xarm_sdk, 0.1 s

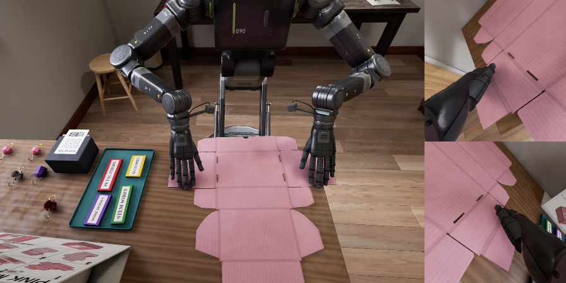R 495 -212 784, -15 -2 -99, 98 15 -16, 30, tips 55 104 74, 27 143 98, 4 155 100, -17 145 97, -39 120 89. L 470 203 784, -16 1 -99, -99 3 16, 31, tips 55 -104 74, 26 -143 98, 4 -156 99, -17 -145 97, -39 -120 88. Base. Camera 1007 -70 1454, -67 -8 -74, -7 100 -4
right.set_servo_cartesian([495.5, -211.7, 783.6, -171.0, -0.1, 98.4])
right.set_gripper_position(267)
right.move_thumb(55.4, 103.9, 74.5)
right.move_index(26.8, 142.7, 98.2)
right.move_middle(4.2, 155.5, 99.5)
right.move_ring(-17.4, 144.9, 97.4)
right.move_little(-39.4, 120.1, 88.8)
left.set_servo_cartesian([470.1, 203.3, 783.5, 170.9, 0.1, -91.9])
left.set_gripper_position(271)
left.move_thumb(55.5, -103.6, 74.1)
left.move_index(26.2, -142.8, 98.1)
left.move_middle(4.3, -155.6, 99.4)
left.move_ring(-17.3, -145.1, 97.2)
left.move_little(-39.0, -120.5, 88.4)
base.move(0.0, 0.0, 0.0)

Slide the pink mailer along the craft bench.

right.set_servo_cartesian([471.7, -211.5, 781.5, -170.0, -0.3, 98.2])
right.set_gripper_position(263)
right.move_thumb(55.5, 103.9, 74.4)
right.move_index(27.7, 144.6, 93.8)
right.move_middle(4.2, 151.0, 104.0)
right.move_ring(-17.3, 145.0, 97.1)
right.move_little(-39.3, 122.3, 85.4)
left.set_servo_cartesian([448.4, 203.7, 781.2, 169.7, 0.1, -91.9])
left.set_gripper_position(253)
left.move_index(27.2, -144.7, 94.1)
left.move_middle(4.4, -151.8, 103.9)
left.move_ring(-17.3, -144.8, 97.6)
left.move_little(-39.3, -122.3, 85.4)
base.move(-0.1, -0.1, 0.0)
